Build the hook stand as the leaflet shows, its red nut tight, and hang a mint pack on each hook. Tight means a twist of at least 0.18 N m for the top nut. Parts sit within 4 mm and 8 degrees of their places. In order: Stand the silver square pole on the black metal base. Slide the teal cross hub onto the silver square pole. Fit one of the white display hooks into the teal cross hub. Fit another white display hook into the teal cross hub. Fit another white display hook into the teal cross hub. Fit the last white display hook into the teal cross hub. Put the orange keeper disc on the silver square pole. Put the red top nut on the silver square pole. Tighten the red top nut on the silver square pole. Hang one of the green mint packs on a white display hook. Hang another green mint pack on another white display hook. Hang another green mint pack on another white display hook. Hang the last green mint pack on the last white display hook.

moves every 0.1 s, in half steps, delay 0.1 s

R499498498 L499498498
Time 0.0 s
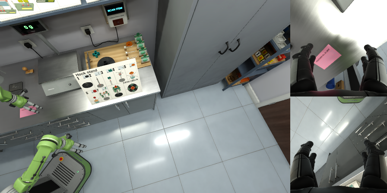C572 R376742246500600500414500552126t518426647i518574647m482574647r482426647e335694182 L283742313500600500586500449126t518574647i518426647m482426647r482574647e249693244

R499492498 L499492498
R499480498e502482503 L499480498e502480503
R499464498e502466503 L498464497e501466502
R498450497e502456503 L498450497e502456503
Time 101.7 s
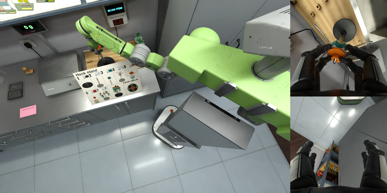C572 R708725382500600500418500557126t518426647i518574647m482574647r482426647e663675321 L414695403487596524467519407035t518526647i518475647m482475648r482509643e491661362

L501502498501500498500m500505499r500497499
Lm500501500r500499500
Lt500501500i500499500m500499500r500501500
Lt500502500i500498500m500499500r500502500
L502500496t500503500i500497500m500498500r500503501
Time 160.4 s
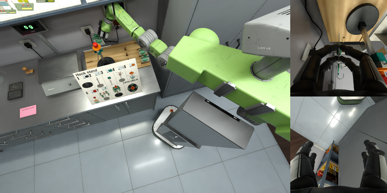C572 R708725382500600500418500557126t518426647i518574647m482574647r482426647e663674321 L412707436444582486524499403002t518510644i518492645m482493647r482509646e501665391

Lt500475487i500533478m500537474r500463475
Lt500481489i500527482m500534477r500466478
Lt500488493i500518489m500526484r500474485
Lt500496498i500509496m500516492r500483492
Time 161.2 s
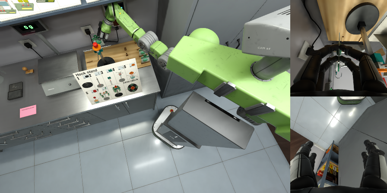C572 R708725382500600500418500557126t518426647i518574647m482574647r482426647e663674321 L412707435443581486526501403000t518509644i518493645m482493647r482509646e502666390

L506500477t500486493i500519488m500526485r500474486
L506502477498500499500t500476486i500532478m500537474r500463475
L506502477496500498500t500481489i500526483m500534477r500466478
L505502474496500500500t500488494i500517491m500526485r500474486
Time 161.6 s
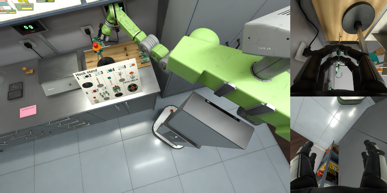C572 R708725382500600500418500557126t518426647i518574647m482574647r482426647e663674321 L413707431443581485524500403000t518506643i518496642m482495646r482507646e503670387

L505500474t500496498i500508497m500517491r500483492
L506500477498500499500t500503501i500498502m500507497r500493498
L506500477t500505501i500495502m500504498r500496498
L506500478m500505498r500495498
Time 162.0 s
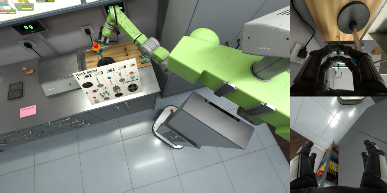C572 R708725382500600500418500557126t518426647i518574647m482574647r482426647e663674321 L414708426443581484524497403000t518508644i518494644m482494647r482508647e505673384

L505500485t500497499i500504498m500512495r500489495
Lt500484493i500520489m500526485r500474486
Lt500475486i500533478m500537473r500463474
Lt500481489i500526482m500534476r500466477
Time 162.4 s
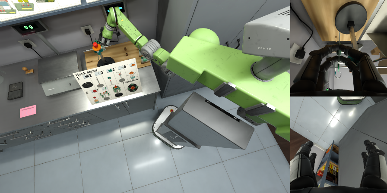C572 R708725382500600500418500557126t518426647i518574647m482574647r482426647e663674321 L415708424443581484524497403000t518506643i518495643m482495646r482508646e506675382

Lt500488494i500518490m500526485r500474485
Lt500496498i500508496m500517492r500484492
Lt500498498i500506497m500514492r500486493e495512506
L501498498t500504500i500497500m500505496r500494496
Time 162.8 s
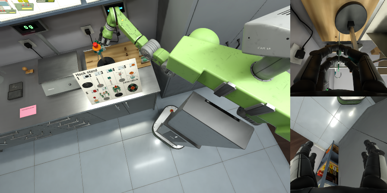C572 R708725382500600500418500557126t518426647i518574647m482574647r482426647e663674321 L415708424443581483524497403000t518506643i518495643m482494647r482508646e506675382

L500500500t500511502i500488503m500495499r500503499
L499500502t500513502i500484504m500491500r500507500
Lt500509502i500488503m500491501r500508501
Lt500503501i500495501r500506501
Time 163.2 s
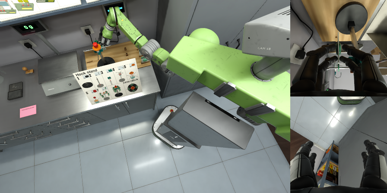C572 R708725382500600500418500557126t518426647i518574647m482574647r482426647e663674321 L415708424443581483524497403018t518518645i518484646m482489646r482512646e505675383

Lt500499501m500498501r500502501e496506505
Lt500498501i500502500
hold
Lt500498500
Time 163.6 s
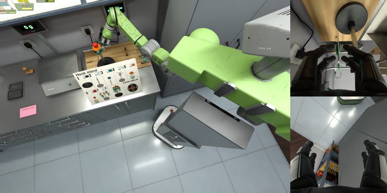C572 R708725382500600500418500557126t518426647i518574647m482574647r482426647e663674321 L415708424443581483524497403020t518518646i518482647m482485647r482515647e505676383

Li500502500
Lt500499500
hold
Lt500499500
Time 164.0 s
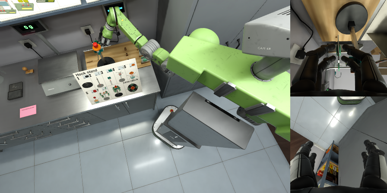C572 R708725382500600500418500557126t518426647i518574647m482574647r482426647e663674321 L415708424443581483524497403016t518516646i518484647m482485647r482515647e505676383

hold
Li500501500
hold
hold
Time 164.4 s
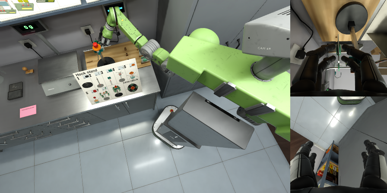C572 R708725382500600500418500557126t518426647i518574647m482574647r482426647e663674321 L415708424443581483524497403015t518516646i518484646m482485647r482515647e505676383

L518494504t500501501i500499500m500498500r500502500
L537490510t500503500i500497500m500497500r500503500
L550494516502500496500t500502500
L558504522503500488500
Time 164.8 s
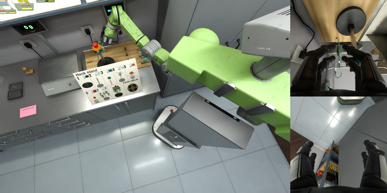C572 R708725382500600500418500557126t518426647i518574647m482574647r482426647e663674321 L420707426443581484524497403018t518517647i518483646m482483647r482517647e507677383

L567516531505498480500
L576526537508498473500
L580530541510498469500
L582528542510498467500
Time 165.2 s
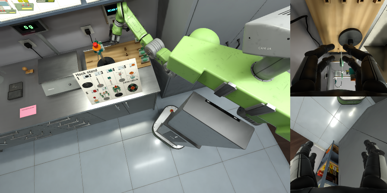C572 R708725382500600500418500557126t518426647i518574647m482574647r482426647e663674321 L436712434457589487524498403020t518518646i518482647m482482647r482518647e512676385

L584522543510498467500e509484513
L584518543510498467500e508486517
L583518549510498467500
L579518554510498467500
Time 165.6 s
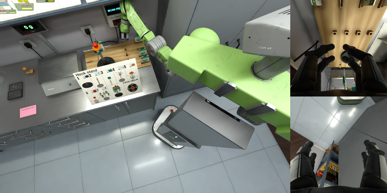C572 R708725382500600500418500557126t518426647i518574647m482574647r482426647e663674321 L452717443475597493525500403020t518518646i518482647m482482647r482518647e514673388

L574518560510498467500
L568522562510498469500
L558522560507498475500
L552522555506500483500
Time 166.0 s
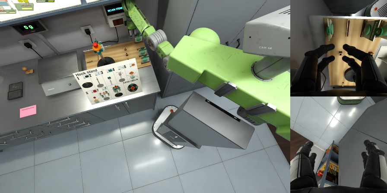C572 R708725382500600500418500557126t518426647i518574647m482574647r482426647e663674321 L471722458500600500527500404020t518518646i518482647m482482647r482518647e514667394

L540518542
L530514531503500497500
L515506516
L505500502
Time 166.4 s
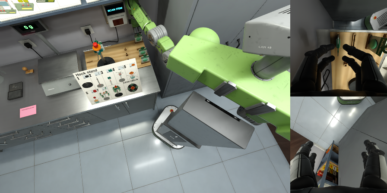C572 R708725382500600500418500557126t518426647i518574647m482574647r482426647e663674321 L479726467506600501527500404020t518518646i518482647m482482647r482518647e515665400

hold
hold
hold
hold
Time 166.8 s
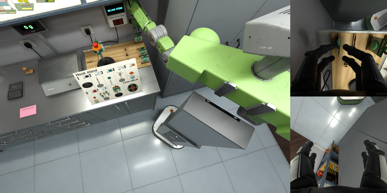C572 R708725382500600500418500558126t518426647i518574647m482574647r482426647e662674321 L479727468506600502527500404020t518518646i518482647m482482647r482518647e515665400

L502514496
L504530495
L504536495
L502532495
